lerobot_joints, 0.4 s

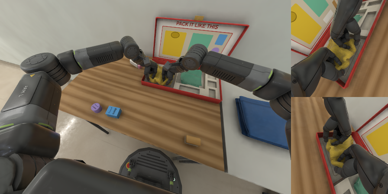R joints 94 25 -88 91 73 -59 35, 550 14 31, -13 5 -99, 79 61 -7, 8, tips 15 30 124, 15 63 126, 7 43 73, -10 40 65, -22 40 56. L joints 95 40 -88 93 85 -57 14, 560 105 31, -14 -2 -99, -75 66 9, 7, tips 15 -31 124, 15 -62 125, 6 -44 73, -10 -40 65, -21 -39 58. Torso joints 185. Base. Camera 149 20 455, 53 16 -83, 24 -97 -4
{"right_j1.pos": 94.1, "right_j2.pos": 24.7, "right_j3.pos": -87.7, "right_j4.pos": 91.3, "right_j5.pos": 73.3, "right_j6.pos": -58.7, "right_j7.pos": 34.7, "right_grip.pos": 8, "right_thumb_x.pos": 15.3, "right_thumb_y.pos": 30.3, "right_thumb_z.pos": 124.3, "right_index_x.pos": 15.4, "right_index_y.pos": 63.0, "right_index_z.pos": 125.6, "right_middle_x.pos": 6.6, "right_middle_y.pos": 43.0, "right_middle_z.pos": 72.9, "right_ring_x.pos": -10.0, "right_ring_y.pos": 39.9, "right_ring_z.pos": 64.6, "right_little_x.pos": -21.9, "right_little_y.pos": 39.6, "right_little_z.pos": 56.4, "left_j1.pos": 94.8, "left_j2.pos": 39.8, "left_j3.pos": -88.0, "left_j4.pos": 92.9, "left_j5.pos": 85.1, "left_j6.pos": -57.4, "left_j7.pos": 14.3, "left_grip.pos": 8, "left_thumb_x.pos": 14.9, "left_thumb_y.pos": -30.7, "left_thumb_z.pos": 124.3, "left_index_x.pos": 15.2, "left_index_y.pos": -62.3, "left_index_z.pos": 125.5, "left_middle_x.pos": 6.1, "left_middle_y.pos": -43.7, "left_middle_z.pos": 72.5, "left_ring_x.pos": -10.0, "left_ring_y.pos": -40.0, "left_ring_z.pos": 64.8, "left_little_x.pos": -21.1, "left_little_y.pos": -39.0, "left_little_z.pos": 58.3, "t1.pos": 185.4, "forward.pos": 0.0, "left.pos": 0.0, "turn_left.pos": 0.0}

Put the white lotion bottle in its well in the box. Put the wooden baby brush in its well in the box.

{"right_j1.pos": 96.9, "right_j2.pos": 25.4, "right_j3.pos": -86.9, "right_j4.pos": 91.9, "right_j5.pos": 76.3, "right_j6.pos": -60.5, "right_j7.pos": 34.2, "right_grip.pos": 13, "right_thumb_x.pos": 15.3, "right_thumb_y.pos": 27.3, "right_thumb_z.pos": 124.3, "right_index_x.pos": 15.4, "right_index_y.pos": 66.0, "right_index_z.pos": 125.6, "right_middle_x.pos": 6.6, "right_middle_y.pos": 43.1, "right_middle_z.pos": 74.0, "right_ring_x.pos": -10.0, "right_ring_y.pos": 40.0, "right_ring_z.pos": 65.8, "right_little_x.pos": -20.9, "right_little_y.pos": 39.6, "right_little_z.pos": 58.4, "left_j1.pos": 97.8, "left_j2.pos": 40.1, "left_j3.pos": -87.7, "left_j4.pos": 92.9, "left_j5.pos": 87.7, "left_j6.pos": -59.3, "left_j7.pos": 13.9, "left_grip.pos": 13, "left_thumb_x.pos": 14.7, "left_thumb_y.pos": -28.1, "left_thumb_z.pos": 124.3, "left_index_x.pos": 15.0, "left_index_y.pos": -67.1, "left_index_z.pos": 125.5, "left_middle_x.pos": 6.6, "left_middle_y.pos": -44.0, "left_middle_z.pos": 74.2, "left_ring_x.pos": -10.0, "left_ring_y.pos": -40.2, "left_ring_z.pos": 65.7, "left_little_x.pos": -20.9, "left_little_y.pos": -39.2, "left_little_z.pos": 59.0, "t1.pos": 186.1, "forward.pos": 0.0, "left.pos": 0.0, "turn_left.pos": 0.0}
